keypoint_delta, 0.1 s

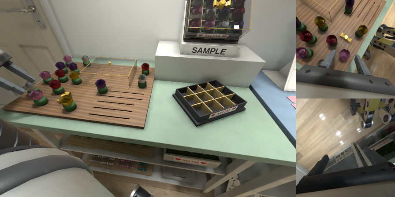R 401 252 -122, 0 100 0, -85 0 53, 110. L -417 241 333, 49 87 10, 21 0 -98, 59. Base. Head 32 42. Camera 345, 0 68 74, 100 0 0

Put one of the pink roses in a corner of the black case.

L500507500
